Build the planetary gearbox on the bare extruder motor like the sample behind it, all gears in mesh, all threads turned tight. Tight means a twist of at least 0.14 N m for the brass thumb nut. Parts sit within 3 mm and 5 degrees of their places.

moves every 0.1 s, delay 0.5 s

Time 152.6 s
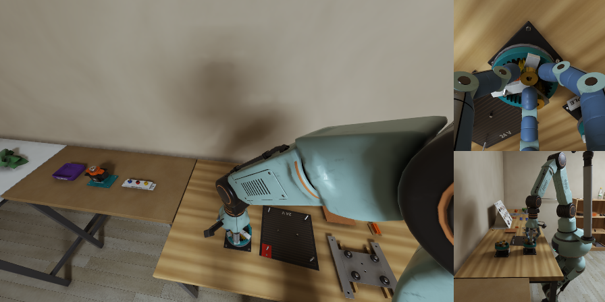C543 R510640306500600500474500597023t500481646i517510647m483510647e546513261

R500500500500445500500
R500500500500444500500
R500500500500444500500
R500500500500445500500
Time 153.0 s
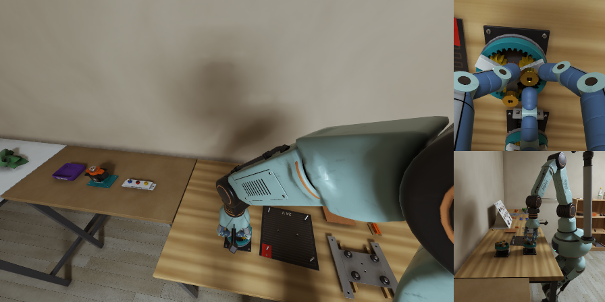C543 R510640306500600500411500545023t500481646i517510647m483510647e546513261

R500500500500445500500
R500500500500445500500
R500501500500452500500
R500502500500465500500
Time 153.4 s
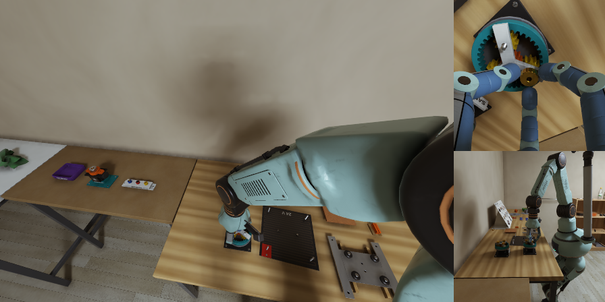C543 R510640306500600500407500464023t500481646i517510647m483510647e546513261

R501502500500479500500
R501501500500491500500
R500501500
hold
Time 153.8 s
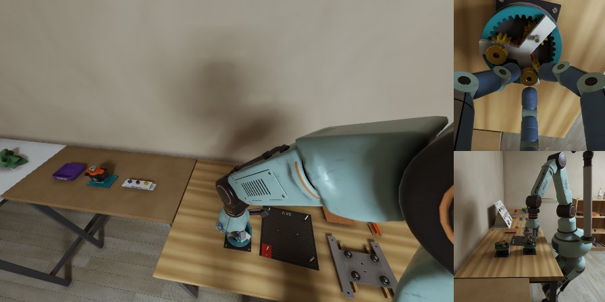C543 R510640306500600500464500407023t500481646i517510647m483510647e546513261

hold
hold
hold
hold
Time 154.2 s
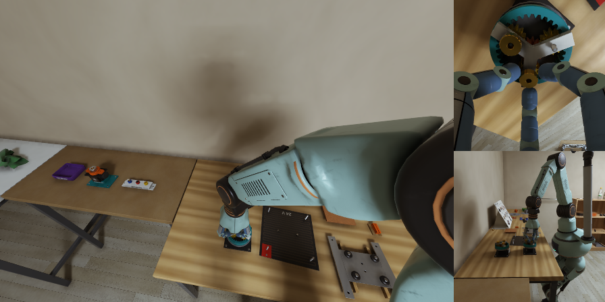C543 R510641306500600500499500400023t500481646i517510647m483510647e546513261

R500501500
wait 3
Rt500505500i495497500m505497500
R500500500500502500500
R500500500500505500500t500505500m505497500
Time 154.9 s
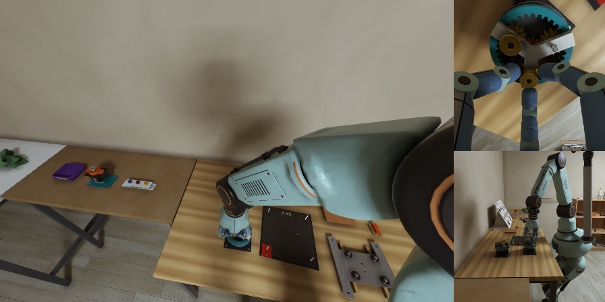C543 R510641306500600500499500400023t500481646i517510647m483510647e545513262

R500500500500509500500t500501499i499499499m502498499
R500500500500517500500t500505497i493496496m507495496
R500500500500526500500t500509495i488493493m512492492
R500500500500538500500t500512495i485492492m515490491
R500500500500548500500t500511495
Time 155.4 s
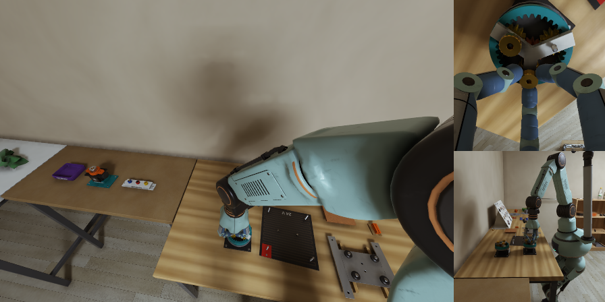C543 R510641306500600500497500400017t500483647i514508647m486509648e545513262

R500500500500553500500i486493492m513491492
R500499500500553500500
R500499500500553500500
R500500500500554500500
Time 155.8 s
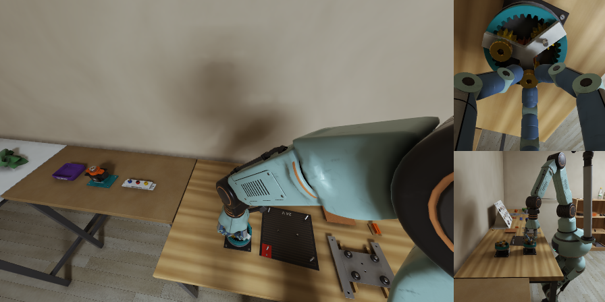C543 R510642306500600500466500406015t500484646i513507646m487508647e546513262

R500500500500554500500
R500499500500553500500
R500499500500554500500
R500499500500553500500
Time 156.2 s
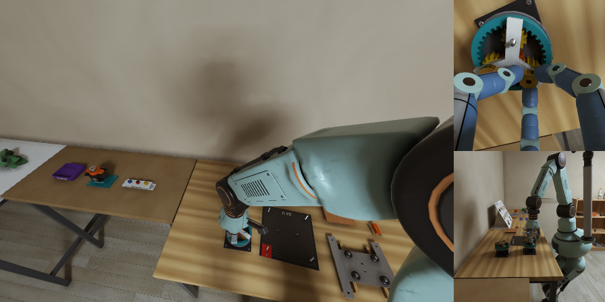C543 R510642306500600500410500457014t500485646i513507646m487508647e545513262

R500499500500553500500
R500499500500554500500i486494493m513490492
R500499500500553500500
R500499500500553501500
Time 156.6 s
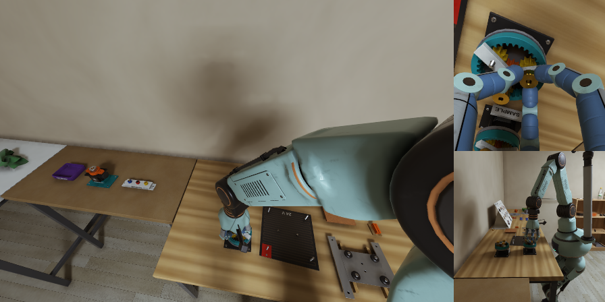C543 R509642306500600500407500536014t500485646i513507646m487508647e545514262

R500499500500553501500
R500499500500554500500
R500499500500554500500
R500499500500554500500
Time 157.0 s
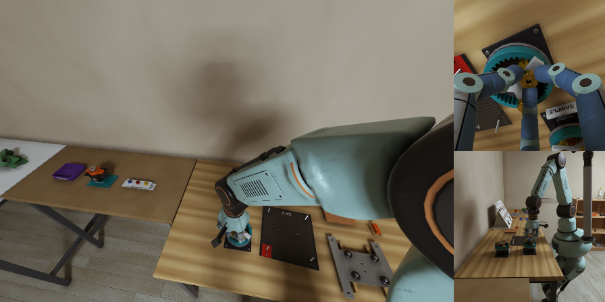C543 R509642306500600500461500592014t500485646i513507646m487508647e545514262

R501499500500553500500
R500499500500553500500
R500499500500554500500
R500499500500554500500
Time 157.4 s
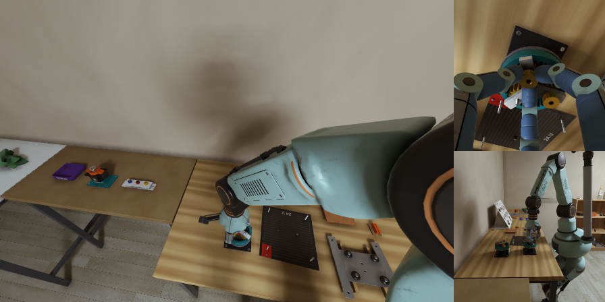C543 R509642306500600500540500592014t500485646i512508646m487508647e545514262

R500499499500554500500
R500499499500551500500
R500499500500543500500
R500499500500533500500
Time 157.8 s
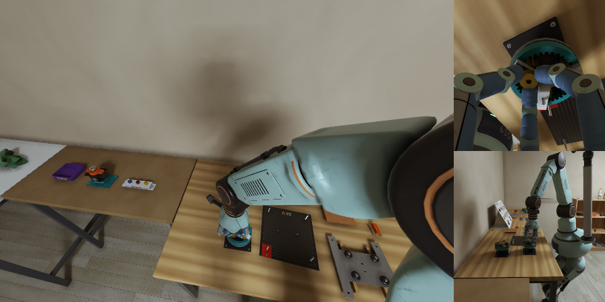C543 R510642306500600500593500536015t500485646i512508646m487508647e545514262

R500499500500519500500
hold
hold
hold
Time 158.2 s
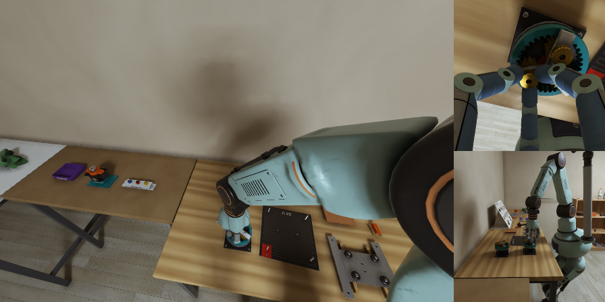C543 R510642306500600500592500460015t500485646i513508647m487508647e545514262

Rm513489492
hold
R500498500
hold
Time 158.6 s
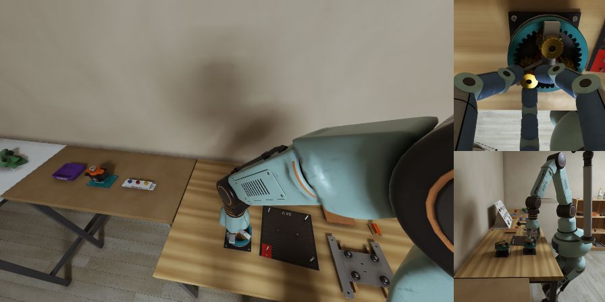C543 R510642306500600500580500440015t500485646i512508647m487508647e545514262

hold
Rt500508497i490495495m511492494
Rt500503499i497498498m504497498
Rt500499500i501501500m499501500
Rt500497500i503502500m497502500
hold
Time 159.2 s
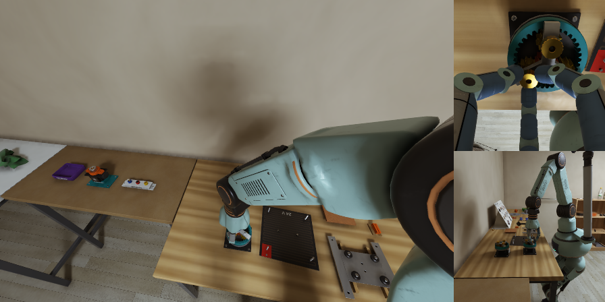C543 R510641306500600500580500440015t500484647i513508647m486508647e545514262

hold
Ri502501500
hold
R500500500500499499500i501500500
R500499500500491499500
R500498500500480500500
R500498500500465500500
R500499500500453500500
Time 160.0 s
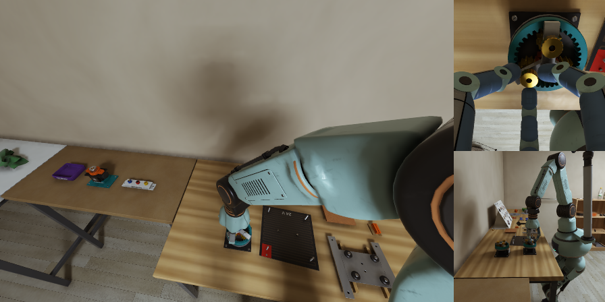C543 R510641306499600500580500440022t500481647i516510647m483510647e546513261

R499500500500447500500
R500500500500446500500
R500500500500445500500
R500500500500445500500
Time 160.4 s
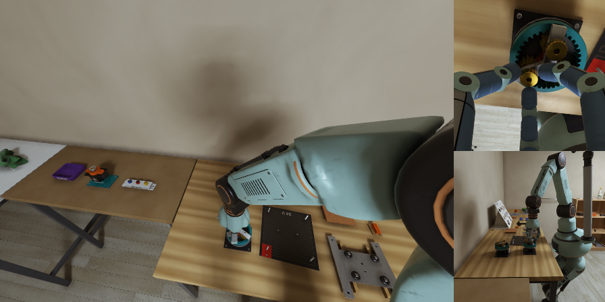C543 R510641306500600500591500459023t500481647i517510647m483510647e546513261

R500500500500445500500
R500500500499446500500
R500500500499445500500
R500500500500445500500
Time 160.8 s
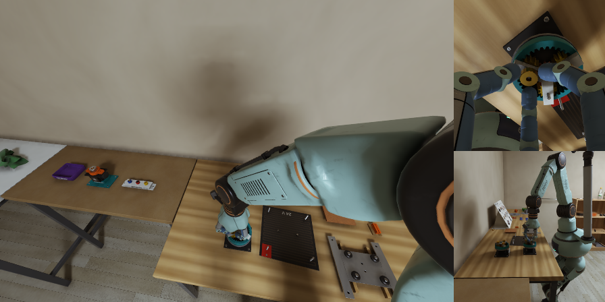C543 R510640306500600500593500536023t500481647i517510647m483510647e546513261

R500500499500445500500
R499500499500445500500
R499500500500445500500
R500500500500445500500
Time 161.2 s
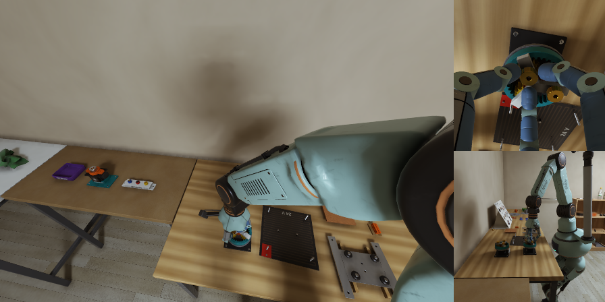C543 R509640306500600500537500593023t500481647i517510647m483510647e546513261

R500500500500445500500
R500500500500445500500
R500500500500445500500
R501500500500448500500
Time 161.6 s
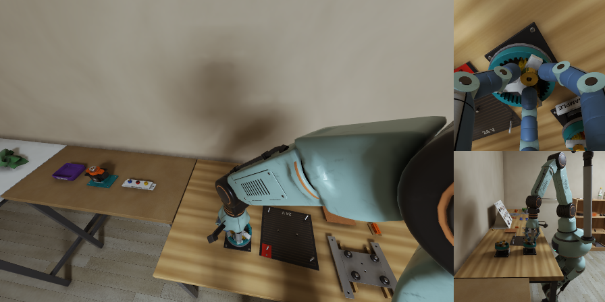C543 R509640306500600500457500590023t500481647i517510647m483510647e546513261

R501501500500458499500
R500502500500471499500
R499503500500485500500
R500502500
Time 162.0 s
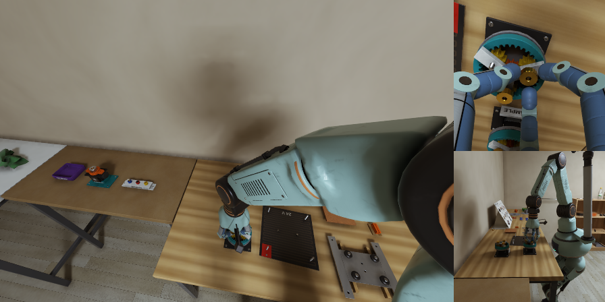C543 R509640306500600500404500529023t500481647i517510647m483510647e546513261

hold
R500500500500500500500
hold
hold
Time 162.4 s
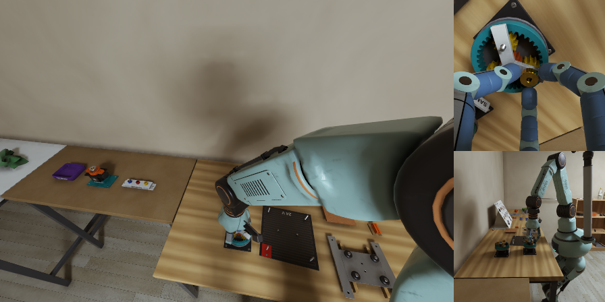C543 R509641306500600500403500475023t500481647i517510647m483510647e546513261

hold
hold
R500501500
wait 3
R500500500500501500500t500505500i496497500m506497500
R500500500500503500500
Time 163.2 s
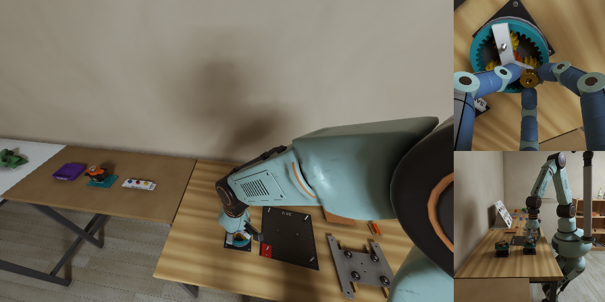C543 R509641306500600500404500473023t500481647i517510647m483510647e545513262

R500500500500505500500t500505500i495497500m506497499
R500500500500509500500t500502499i498499499m503498498
R500500499500516500500t500507497i492496496m509494495
R500500499500525500500t500512493i485492491m515490490
R500500500500536500500t500516492i482490489m519487488
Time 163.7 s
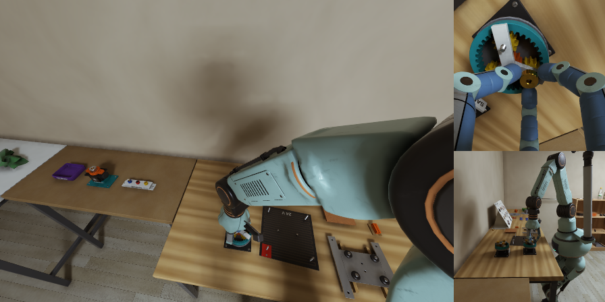C543 R509642306500600500403500474019t500483647i515509647m485509647e545514262

R500500500500546500500t500515492
R500500500500550500500t500514493i483491490
R500500500500551500500
R500499500500551500500
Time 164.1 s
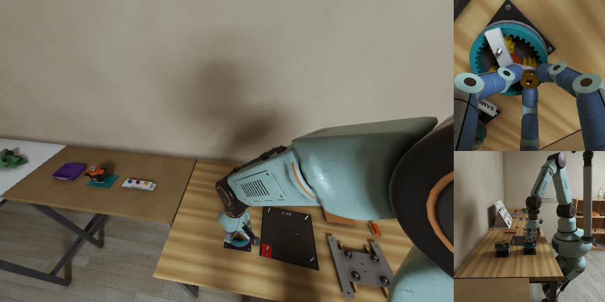C543 R509642306500600500400500493016t500484647i514507647m487509647e545514262

R500499500500552500500
R500500500500552500500
R500500500500552500500
R500499500500551500500
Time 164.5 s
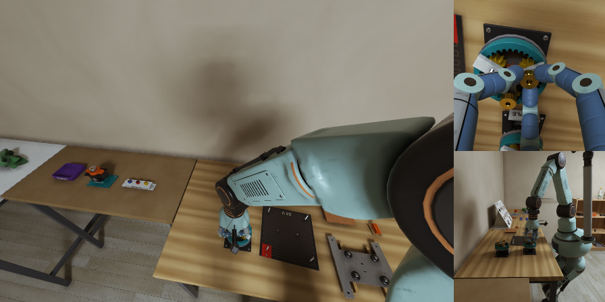C543 R509642306500600500418500558014t500485646i513507646m487508647e545514262

R500499500500551500500i482492490m517486489
R500500500501552500500
R500500500501551500500t500513494i483494491m515486490
R500499500500550501500t500511494i485495492m513487491
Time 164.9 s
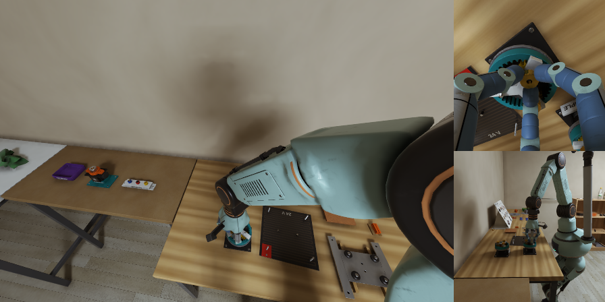C543 R509642306500600500482500598014t500485646i513507646m488509647e545514262

R500499500500548501500t500510495i487496493m511488492
R500500500500547500500
R500500500500545500500i486497493
R500499500500542500500
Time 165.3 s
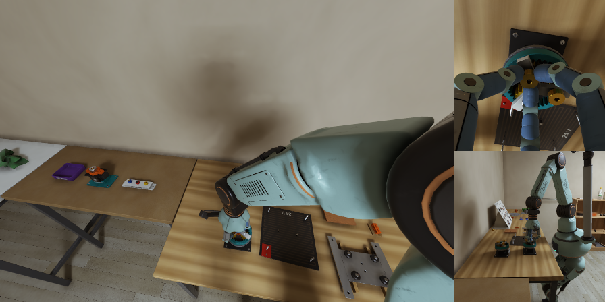C543 R509642306500600500556500583014t500485646i513507646m488509647e545514262

R500499501500538500500
R500499501500531500500t500512494i483497492m512487491
R500499500500524500500t500513494i481497491m514485490
R500499500500514500500t500515493i479496490m515483489
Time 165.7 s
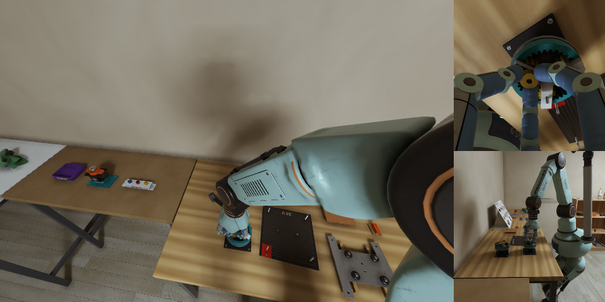C543 R510642306500600500596500526015t500485646i514506646m488508647e545514262

Rm514482489
Ri480497490
R500500500
Rt500511495i484498493m513489492
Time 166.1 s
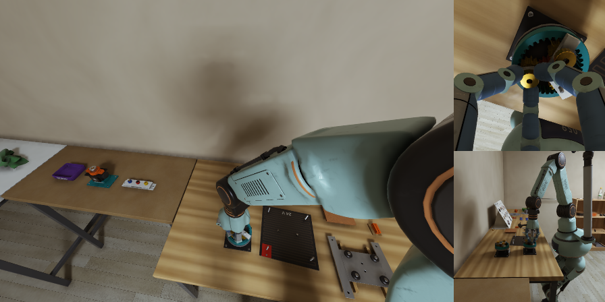C543 R510642306500600500597500475015t500485646i515505646m488509647e545514262

R500499500t500504499i495499498m504495498
Rt500499500i501500500m499500500
Rt500497500i503501500m497501500
Rt500496499i502502499m497501499
Ri502502500
Rt500499500i501501500
Ri500502500m498499500
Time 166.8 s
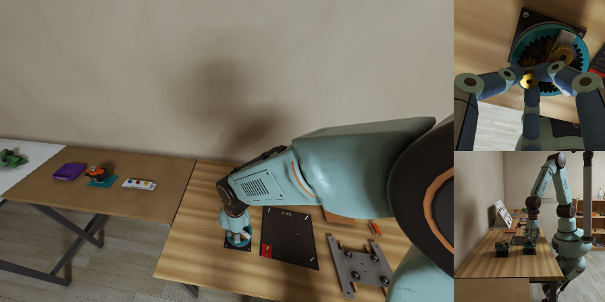C543 R509642306500600500595500468015t500485647i514505646m489511647e545514262

R500500500500499500500i500502500
R500499500500491500500
R500498500500480500500m499499500
R500498500500465500500i500501500
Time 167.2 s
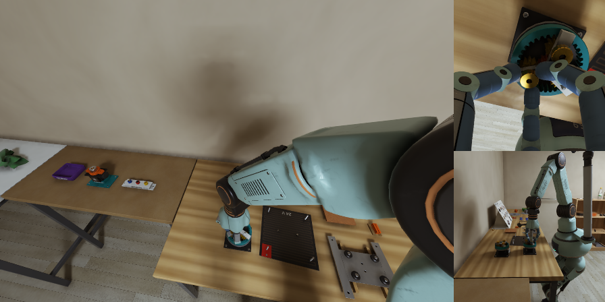C543 R510642306500600500595500467022t500480646i517507646m486512646e545514262

R500499500500455500500
R500501500500460500500
R500502500500472500500
R500502500500485500500
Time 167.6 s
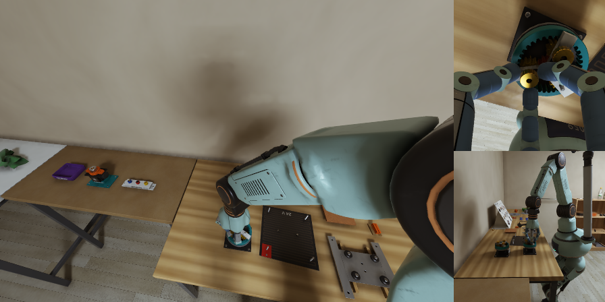C543 R510641306500600500597500477022t500481647i517509646m484511647e545514262

R500502500
hold
hold
hold
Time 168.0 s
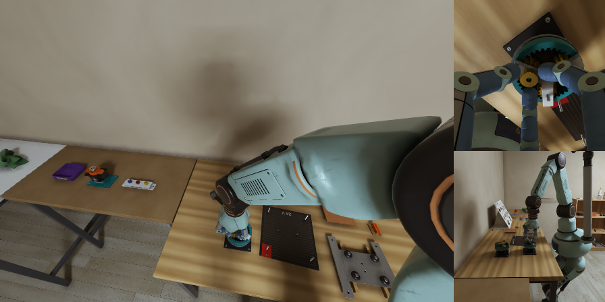C543 R509641306500600500594500533023t500481647i517509646m483510647e546513262

Rt500505500i496498500m504497500
hold
Rt500505500m504497500
Rt500500499i496498500m500500499
Rt500505497i495497497m506496496
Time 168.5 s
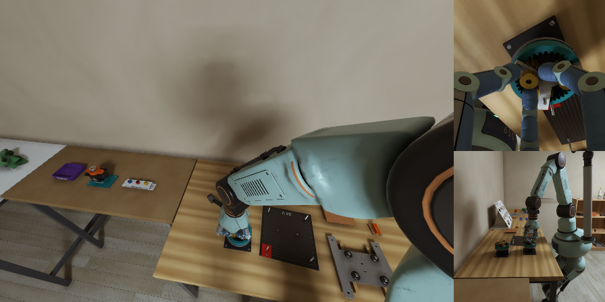C543 R510642306500600500591500541023t500481647i517509646m483510647e545514262

Rt500513494i486492492m516491491
Rt500518491i480489487m522487487
Rt500515493i484491491m517490490
R500500500500507500500t500514493
R500500500500518500500
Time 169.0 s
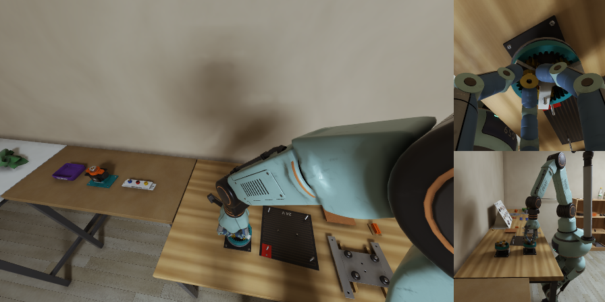C543 R509642306500600500591500541017t500483647i514508647m485509647e545514262

R500499500500526500500
R500499500500529500500
R501500500500528500500i482494490m514487491
R501500500500526500500
R500499500500523500500i480496489m513484490
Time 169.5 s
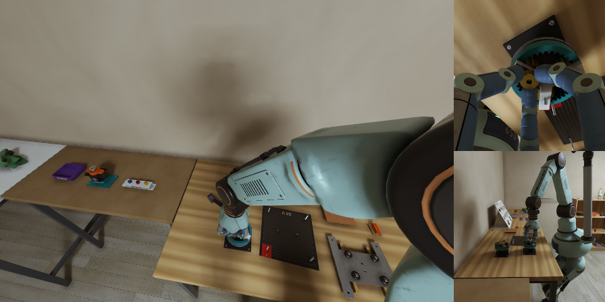C543 R509642306500600500593500537014t500485646i513507646m487508646e545514262

R500499500500521500500t500517491i477496487m514482488
R501500500500518500500t500518490i474496486m515479487
R501500500500515499500t500519489i473496485m515477485
R500499499500513499500i475498486m515476485
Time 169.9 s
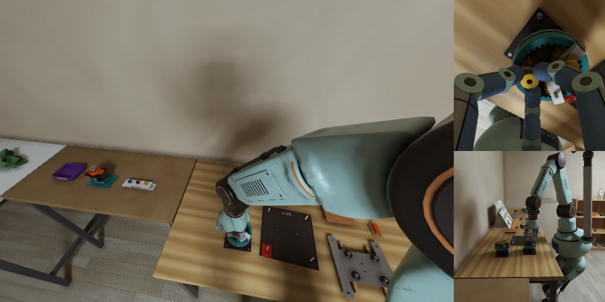C543 R509642306500600500600500497014t500485646i515504646m490511646e545514262

R500499499500512500500i475500487m515475485
R500499499500511500500m514473485
R500499499500509500500
R500499499500508500500i474502486m513472484
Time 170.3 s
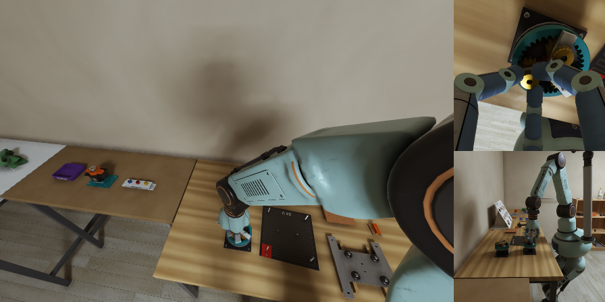C543 R510642306499600500594500466013t500485646i514502645m491512646e545514262

R500499499500507500500
R500499499500505500500t501519490i474503487m513471484
R500499499500503500500
R500499499500502500500t501519490i473505487m514470484
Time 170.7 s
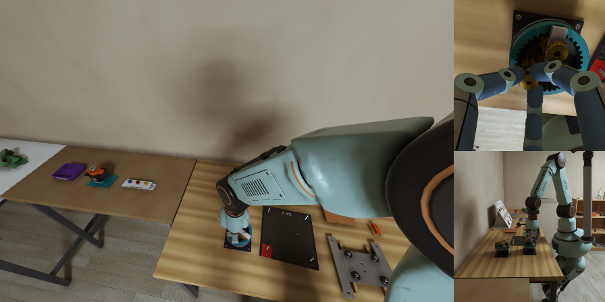C543 R510642306500600500586500450013t500486646i513502645m491513646e545514262

hold
hold
Rt501510495i489497494m511489492
Rt500501500i502494500m502502500
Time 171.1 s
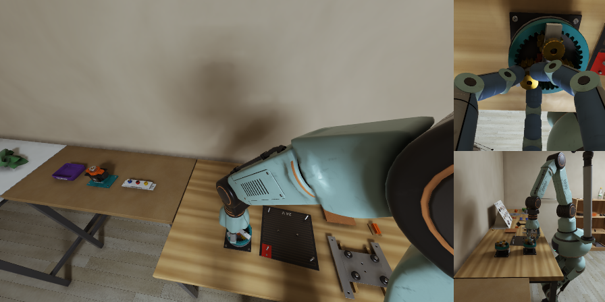C543 R510642306500600500581500441013t500486646i513502645m490512646e545514262

Rt500498500i504496500m501503500
Rt500496499i504499499m497503499
Rt500497499i503499499m497502499
hold
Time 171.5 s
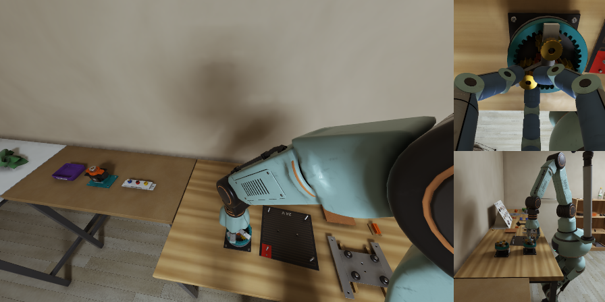C543 R510642306500600500580500440013t500485647i511507645m487510647e545514262

Ri502499500
Rt500499500i501501500m498500500
Ri501504501m498498500
Rt500499500i500505501
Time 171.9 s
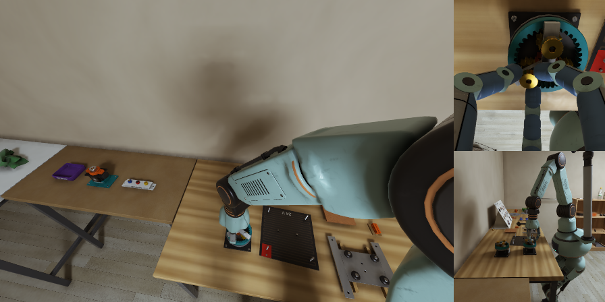C543 R510642306500600500580500440019t500482647i515505646m487512647e545514262

Rm498498500
Ri501503501
hold
R500497500m499499500
R500492500
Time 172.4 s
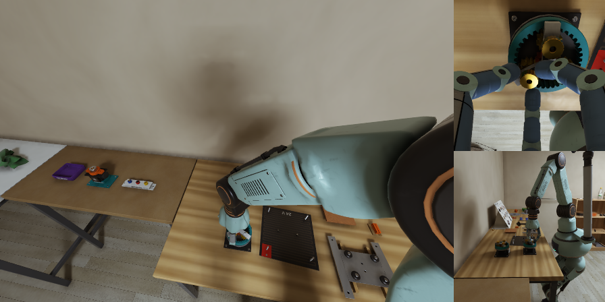C543 R510642306500600500580500440024t500480646i518506645m484513646e545514262

R504487502500498500500
R511484506500495500500
R522484512502491500500
R533486518506487502500
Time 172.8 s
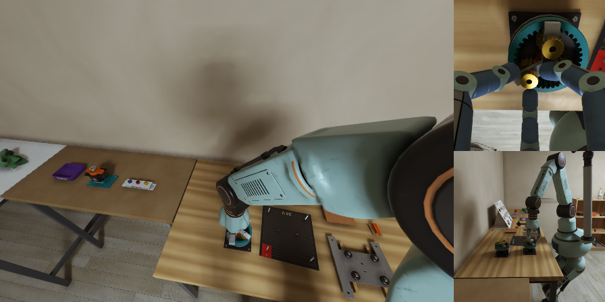C543 R510642306500600500580500440026t500480646i518510647m482511646e545514262

R542489523511485503500
R549492526516483502500
R553494528519482499500
R555496529520481495500
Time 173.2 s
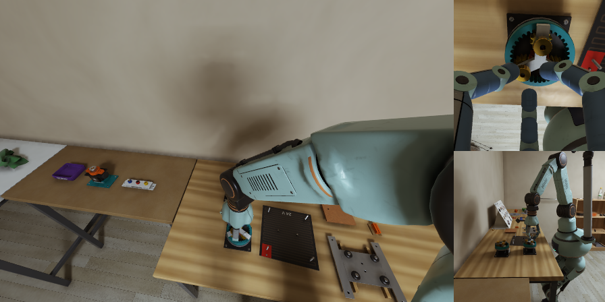C543 R513636308500600500583500444026t500480646i518510647m482510646e548512259

R554498528517481491500
R554500529514480487500
R554503530510480484500
R555504531505479482500
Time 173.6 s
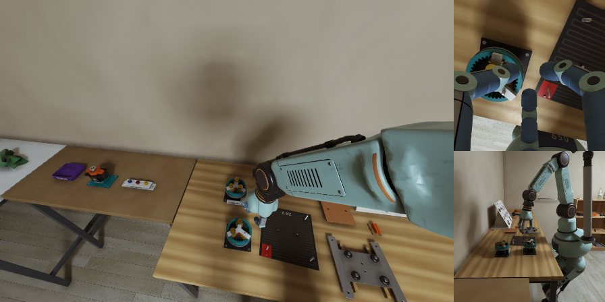C543 R531631319494598518594512467026t500480646i518510647m482510646e555509251

R555505531502479482500
R556506531502479481500
R556506531501478480500
R558506531499477479500
